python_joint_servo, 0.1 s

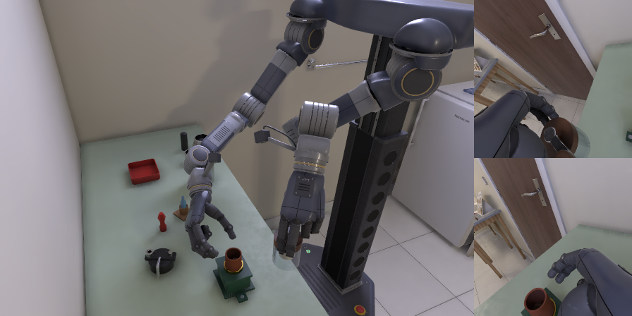R joints -9 47 -38 39 88 -43 -7, 564 184 963, -36 74 -57, 90 44 0, 55, tips 15 12 124, 24 82 125, 6 82 125, -10 40 66, -22 39 60. L joints -39 52 66 109 -53 -83 -5, 484 332 1083, 0 0 -100, -69 -72 0, 48, tips 15 -15 124, 24 -79 125, 6 -77 125, -10 -43 56, -22 -42 51. Torso joints 700. Base. Camera 796 709 1575, -38 -75 -54, -89 45 1
right.servo_j([-0.148, 0.822, -0.668, 0.678, 1.534, -0.750, -0.126])
right.gripper.move(0.055)
right.move_thumb(0.015, 0.012, 0.124)
right.move_index(0.024, 0.082, 0.125)
right.move_middle(0.006, 0.082, 0.125)
right.move_ring(-0.010, 0.040, 0.066)
right.move_little(-0.022, 0.039, 0.060)
left.servo_j([-0.681, 0.912, 1.150, 1.905, -0.921, -1.456, -0.093])
left.gripper.move(0.048)
left.move_thumb(0.015, -0.015, 0.124)
left.move_index(0.024, -0.079, 0.125)
left.move_middle(0.006, -0.077, 0.125)
left.move_ring(-0.010, -0.043, 0.056)
left.move_little(-0.022, -0.042, 0.051)
torso.move(0.700)
base.move(0.000, 0.000, 0.000)

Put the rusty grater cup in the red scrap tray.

right.servo_j([-0.208, 0.815, -0.645, 0.624, 1.560, -0.706, -0.174])
right.gripper.move(0.048)
right.move_thumb(0.015, 0.017, 0.124)
right.move_index(0.024, 0.078, 0.125)
right.move_middle(0.006, 0.078, 0.125)
right.move_ring(-0.011, 0.040, 0.066)
right.move_little(-0.021, 0.039, 0.059)
left.servo_j([-0.680, 0.913, 1.149, 1.905, -0.922, -1.457, -0.093])
left.gripper.move(0.033)
left.move_thumb(0.018, -0.045, 0.117)
left.move_index(0.022, -0.063, 0.122)
left.move_middle(0.006, -0.064, 0.121)
